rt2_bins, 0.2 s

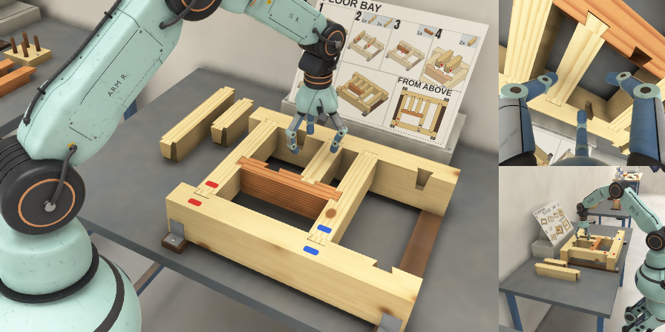R 518 -245 159, 0 -5 -100, 0 100 -5, 82, tips 0 -49 147, 43 25 147, -43 25 147. Base. Camera -373 -542 823, 69 36 -62, 48 -88 3

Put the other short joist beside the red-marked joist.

0 145 168 133 130 129 128 98 128 128 128 128 128 128 128 128 128 128 128 128
